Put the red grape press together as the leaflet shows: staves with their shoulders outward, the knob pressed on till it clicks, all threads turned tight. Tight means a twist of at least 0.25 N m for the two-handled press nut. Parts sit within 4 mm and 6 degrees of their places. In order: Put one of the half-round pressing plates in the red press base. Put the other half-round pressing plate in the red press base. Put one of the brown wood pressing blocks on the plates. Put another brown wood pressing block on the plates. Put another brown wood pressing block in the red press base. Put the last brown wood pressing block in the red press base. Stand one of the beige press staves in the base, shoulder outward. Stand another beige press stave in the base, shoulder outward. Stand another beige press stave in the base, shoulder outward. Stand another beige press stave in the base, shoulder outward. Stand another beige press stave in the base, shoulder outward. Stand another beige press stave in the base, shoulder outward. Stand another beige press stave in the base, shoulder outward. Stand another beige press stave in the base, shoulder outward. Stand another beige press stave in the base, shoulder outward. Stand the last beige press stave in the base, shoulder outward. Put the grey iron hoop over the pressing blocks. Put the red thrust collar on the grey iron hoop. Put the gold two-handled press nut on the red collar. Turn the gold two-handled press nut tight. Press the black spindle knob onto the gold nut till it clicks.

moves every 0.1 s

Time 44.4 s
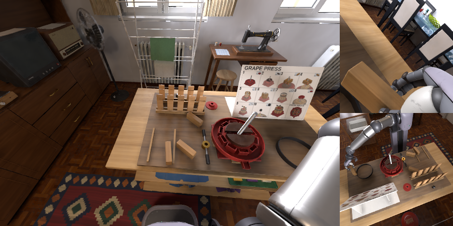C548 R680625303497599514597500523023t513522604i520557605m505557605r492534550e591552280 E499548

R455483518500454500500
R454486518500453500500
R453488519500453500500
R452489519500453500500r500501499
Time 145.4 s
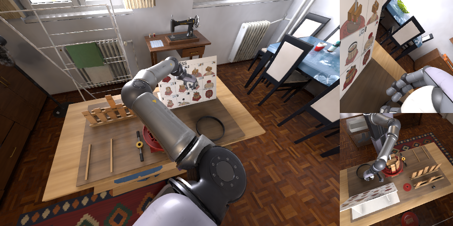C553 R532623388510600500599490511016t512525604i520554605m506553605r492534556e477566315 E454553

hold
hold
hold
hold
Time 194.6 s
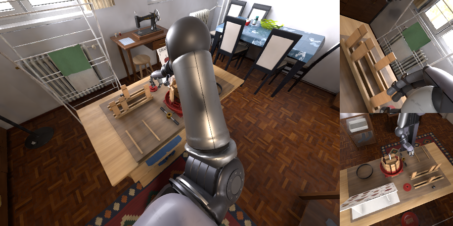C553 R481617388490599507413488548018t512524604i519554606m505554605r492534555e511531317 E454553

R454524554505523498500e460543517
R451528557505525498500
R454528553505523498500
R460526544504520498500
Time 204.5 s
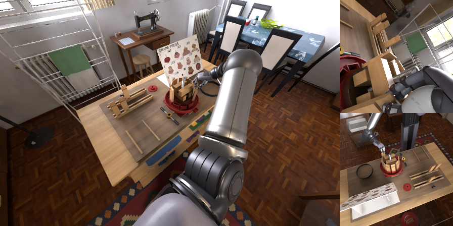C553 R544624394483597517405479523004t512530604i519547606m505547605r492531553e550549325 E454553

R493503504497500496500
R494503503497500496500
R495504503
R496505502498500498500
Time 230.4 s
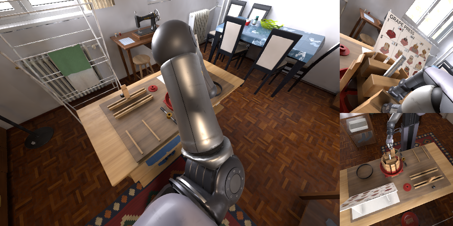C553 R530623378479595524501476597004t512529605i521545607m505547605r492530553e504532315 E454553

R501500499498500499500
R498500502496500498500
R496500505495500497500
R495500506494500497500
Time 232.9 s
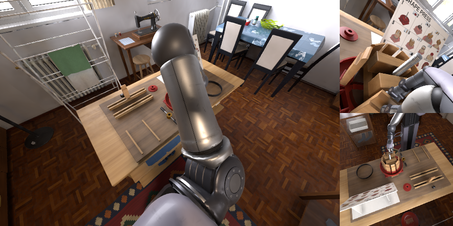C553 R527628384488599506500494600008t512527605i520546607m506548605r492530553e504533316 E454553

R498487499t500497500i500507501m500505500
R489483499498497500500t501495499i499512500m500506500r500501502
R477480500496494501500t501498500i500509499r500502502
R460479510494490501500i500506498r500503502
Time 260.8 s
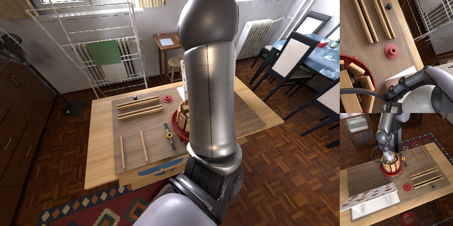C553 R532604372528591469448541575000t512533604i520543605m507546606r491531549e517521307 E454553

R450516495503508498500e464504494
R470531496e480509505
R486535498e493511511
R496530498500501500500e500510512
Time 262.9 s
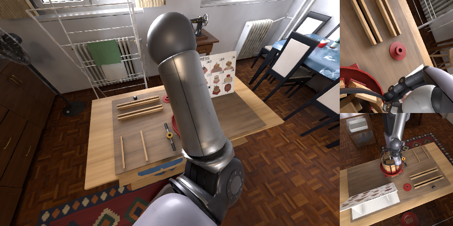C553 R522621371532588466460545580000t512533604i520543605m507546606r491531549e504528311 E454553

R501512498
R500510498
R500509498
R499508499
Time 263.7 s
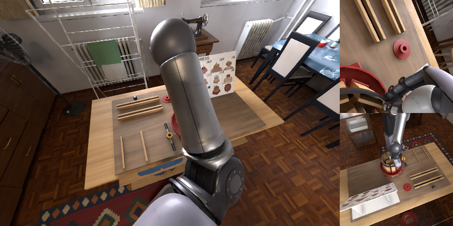C553 R522628371532588466460545580000t512533604i520543605m507546606r491531549e504531314 E454553

R499507499
R499505499
hold
hold
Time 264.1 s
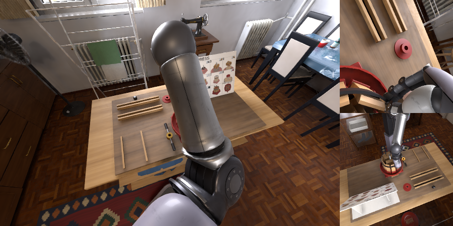C553 R522630371532588466460545580000t512533604i520543605m507546606r491531549e504532315 E454553

hold
hold
R500499498t501511496i499496499m499495498
R500500498t500499500i500499500m500499500
R499500499t500499500i500501500m500502500
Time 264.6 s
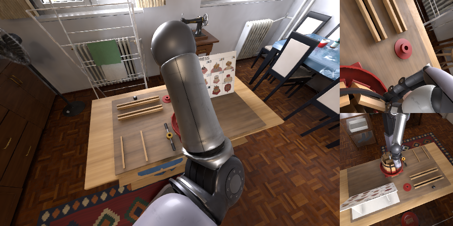C553 R522630371532588466460545580000t512531605i521543606m507546606r491531549e504532315 E454553

R499499499t500498500i500503500m500503500
R498495500t500498500i501506501m500505500
R498489501t501493499i501511500m500509499r500500502
R498482502t501483499i499515499m499515499r500501504e495496494
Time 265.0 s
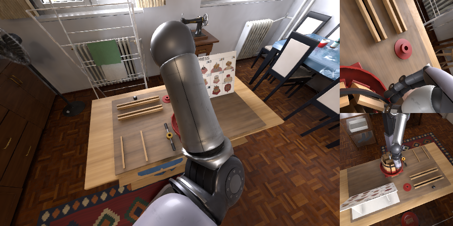C553 R521630372532588466460546580009t512528604i521549606m507551606r491531549e504532315 E454553

R496478504501500501500t501477499i499518499m499519499e495495493
R491482514504499503500t501481500i499516500m499515500r500501504
R484491526508497506500t500492500m499508500r500501503
R476511538512495511500t500500501
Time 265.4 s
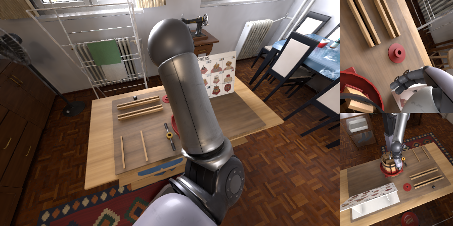C553 R519624376530590469458542581049t513507604i520568605m506569605r491533554e503531314 E454553

R471529547516494514500t500502500r500501501
R468543550518493517500
R468550550519493518500
R468553549518493519500
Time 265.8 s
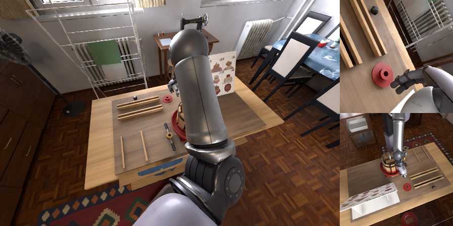C553 R510634389519597484448523582048t513509604i520569605m506570605r491533555e515539324 E454553

R470552547518493518500
R475548543516495516500
R482541537514496514500
R490531527510498510500
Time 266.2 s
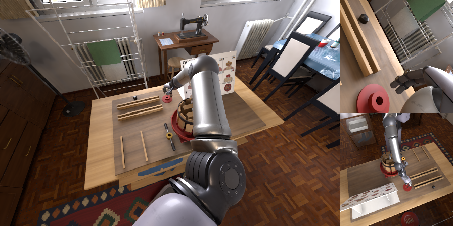C553 R498652406499600503439497579048t513509604i520569605m506570605r491533555e529560333 E454553

R495522517507499507500
R498512508
R499506503
hold
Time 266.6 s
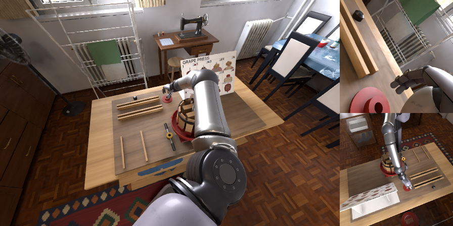C553 R497658411493599509439489578048t513509604i520569605m506570605r491533555e532570335 E454553

hold
hold
hold
R501508499
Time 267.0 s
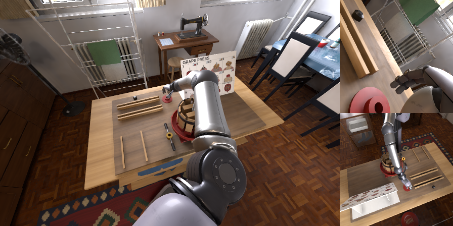C553 R497659411493599509439488578048t513509604i520569605m506570605r491533555e532571335 E454553

R502516499
R502520499501499500500
R501519499
R500512499
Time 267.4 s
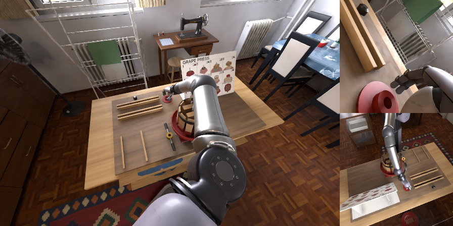C553 R497665411493599510438488578048t513509604i520569605m506570605r491533555e532576335 E454553

hold
hold
hold
hold
Rt500506500i500495500m499495500
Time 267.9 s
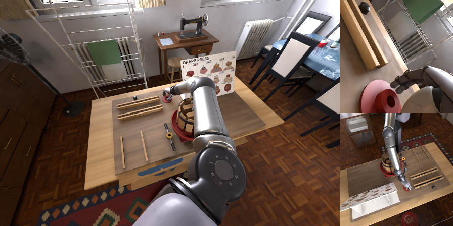C553 R497666411493599510438488578048t513509604i520569605m506570605r491533555e532578335 E454553

hold
Ri500495500m500495500
Rt500504500i500495500m500495500
Rt500504500i500495500m500496500
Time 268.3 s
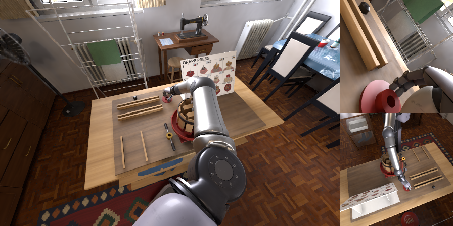C553 R497666411493599510438488578035t513515604i520563605m505563605r491533555e532578335 E454553

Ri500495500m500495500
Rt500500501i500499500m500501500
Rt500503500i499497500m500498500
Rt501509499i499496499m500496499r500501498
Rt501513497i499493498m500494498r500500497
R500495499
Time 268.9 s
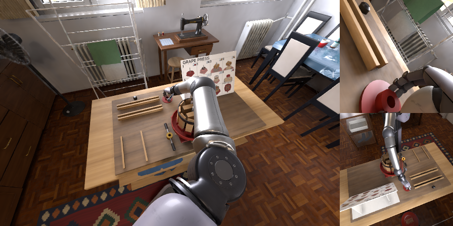C553 R497666411493599510438488578031t513517604i520561605m505561605r491534553e532578335 E454553

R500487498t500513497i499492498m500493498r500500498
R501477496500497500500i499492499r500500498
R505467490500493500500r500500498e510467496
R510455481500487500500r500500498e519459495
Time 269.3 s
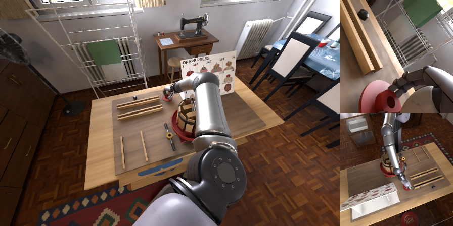C553 R498659409492599510435488575031t512517604i520560606m505561605r491534551e534573334 E454553

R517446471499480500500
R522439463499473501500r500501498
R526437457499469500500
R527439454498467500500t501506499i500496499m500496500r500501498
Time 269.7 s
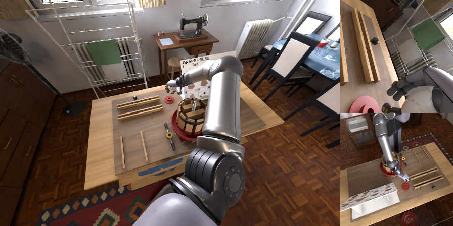C553 R504640399489599507417487554012t513529602i519553604m505555603r491535548e544556330 E454553

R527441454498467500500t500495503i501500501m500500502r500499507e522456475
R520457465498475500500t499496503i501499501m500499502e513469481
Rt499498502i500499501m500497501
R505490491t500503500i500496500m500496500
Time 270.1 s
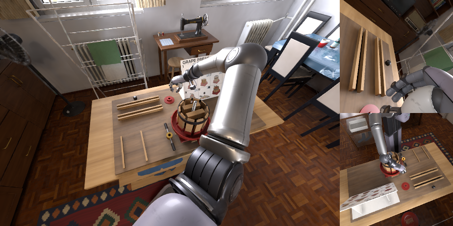C553 R510627389488599503406487531013t512526604i520551605m505552605r491534555e550545324 E454553

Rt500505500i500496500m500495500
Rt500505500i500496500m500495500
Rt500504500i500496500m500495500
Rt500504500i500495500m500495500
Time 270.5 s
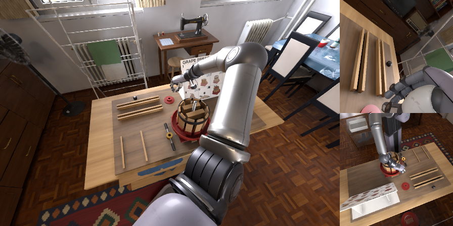C553 R510627388488599502405488530002t513532604i520546605m505547605r491534556e550544323 E454553

R498501501500502500500t500493500i500507500m500507500
R496507506500506499500t500484500i500514500m500517500
R492516514500512498500t500477500i500520500m500519500
R487531523499520496500i500518500m500517500
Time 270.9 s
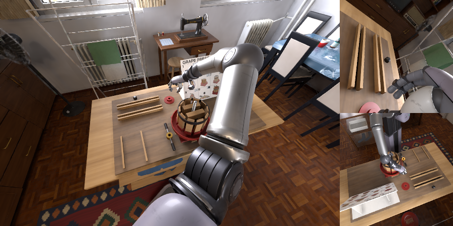C553 R509629390489599503407489535027t513519605i520558605m505560605r491534556e549546324 E454553

R484544531498527495500
R482554536497531494500
R482557537497531494500
R484553532498528495500
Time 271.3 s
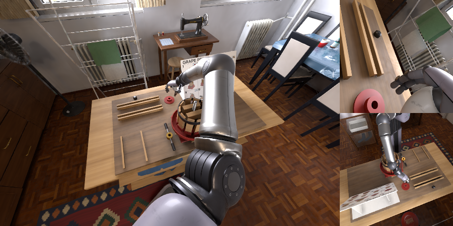C553 R504646402497600501424497565048t513509605i520569605m505570605r491534556e538555331 E454553

R486546526498523496500
R490534517499516497500
R493523510500510499500
hold
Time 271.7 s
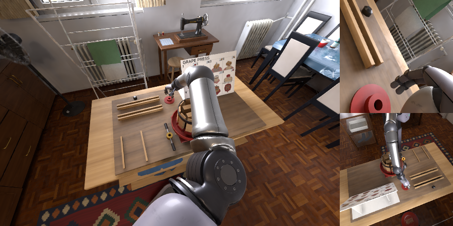C553 R501658408500600500436500577048t513509605i520569605m505570605r491534556e528567334 E454553

R499505501
R500501499500501500500
R500500499
hold
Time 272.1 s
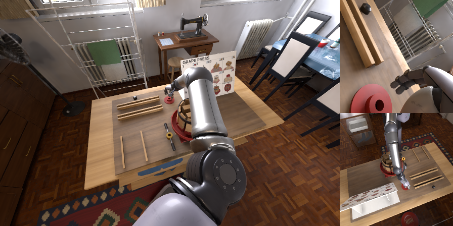C553 R501659408500600500438500578048t513509605i520569605m505570605r491534556e527568335 E454553

hold
R500507499
R500516498
R500520498
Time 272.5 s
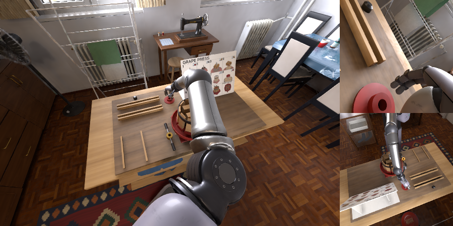C553 R501662408500600500437500578048t513509605i520569605m505570605r491534556e527570335 E454553

R501519499
R500512499
hold
hold
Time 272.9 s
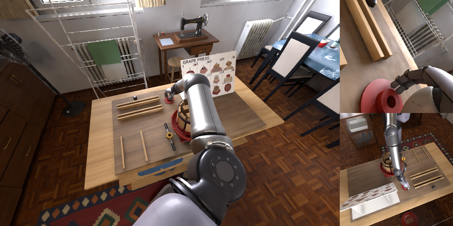C553 R501666408500600500438500578048t513509605i520569605m505570605r491534556e526575335 E454553

hold
R500499499
hold
Rt500506500i500495500m500495500
hold
Rt500506500i500495500m500495500
Rt500505500i500495500m500495500
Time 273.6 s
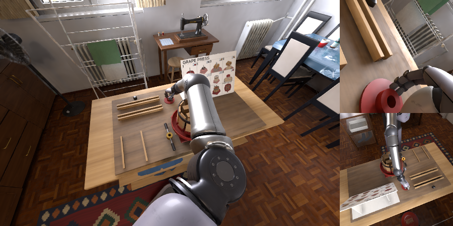C553 R501666408500600500438500578038t513514605i520565605m505565605r491534556e526575335 E454553

Rt500504500i500495500m500495500
Rt500504500i500495500m500495500
Rt500502500i500499500m500499500
Rt500508498i499497499m500497498r500500499
Rt501514497i499494499m500494498r500500497
Rt501516496i499492498m500493497
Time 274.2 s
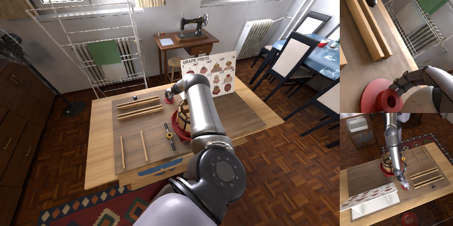C553 R501666408500600500437500578032t512517604i520561605m505562605r491534554e526575335 E454553

R500494499i499491498m500492498
R499487499m500492498r500500498
R501476496500498500500r500500498
R503466491500494500500t502515497r500500498
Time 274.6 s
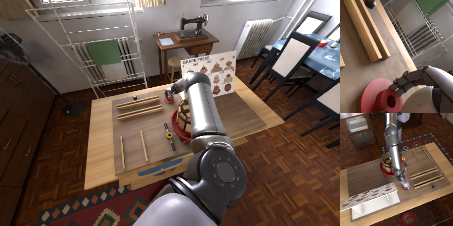C553 R501663408500600500437500578031t512518604i520561605m505561605r491534552e527572335 E454553

R508456482500487500500r500500498e517458494
R513446473499480500500
R517439465499474500500r500501498
R520435460499470500500
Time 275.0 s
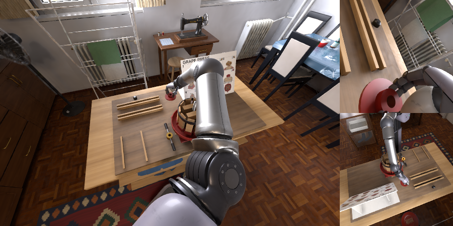C553 R504648402500600500424500565031t513517604i520561605m505561605r491534549e534557332 E454553

R521434457499468500500
R522434456498467500500t501516496r500501498
R524436454498466500500
R526438453498466499500e518461471
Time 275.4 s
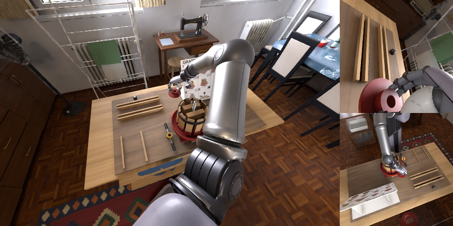C553 R511628389500600499406500535031t513518604i520561605m505561605r491535547e543542324 E454553

R529441450498465499500e510462470
R532445448499464499500e498463471
R535451446499463500500e488465473
R537458444499462500500e482468475
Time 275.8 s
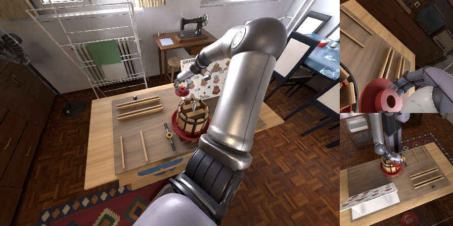C553 R521611373501600499400501497031t513518604i520561605m505561605r491535547e545529314 E454553

R536469447500464501500e480474480
R532482452500468501500e481482486
R526494461500475501500e483489492
R518502472500482501500e486495498
